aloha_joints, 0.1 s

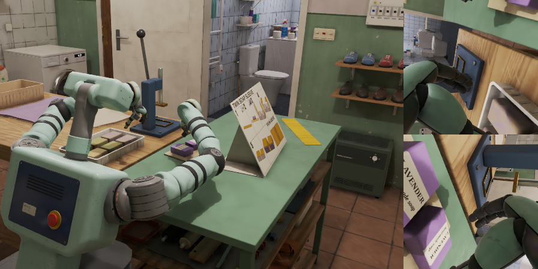R joints 104 32 -49 66 76 -72 -12, 767 -6 938, 63 -22 -74, 32 95 0, 74, tips 12 -4 104, 18 82 105, 3 83 105. L joints 112 58 -57 105 113 -141 96, 607 178 986, 7 49 -87, -99 14 0, 74, tips 13 4 104, 18 -83 105, 4 -83 105. Torso joints 86. Base. Camera -593 -800 1504, 82 46 -34, 50 -87 3
[1.959, 1.015, -0.997, 1.833, 1.965, -2.468, 1.683, 0.92, 0.013, 0.004, 0.104, 0.018, -0.083, 0.105, 0.004, -0.083, 0.105, 1.824, 0.567, -0.851, 1.153, 1.325, -1.252, -0.204, 0.91, 0.012, -0.004, 0.104, 0.018, 0.082, 0.105, 0.003, 0.083, 0.105, 0.086, 0.000, 0.000, 0.000]

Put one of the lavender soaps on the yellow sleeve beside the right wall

[1.958, 1.014, -0.996, 1.832, 1.964, -2.468, 1.682, 0.92, 0.013, 0.004, 0.104, 0.018, -0.083, 0.105, 0.003, -0.082, 0.105, 1.781, 0.552, -0.858, 1.132, 1.282, -1.191, -0.237, 0.91, 0.012, -0.004, 0.104, 0.018, 0.082, 0.106, 0.003, 0.083, 0.105, 0.086, 0.000, 0.000, 0.000]
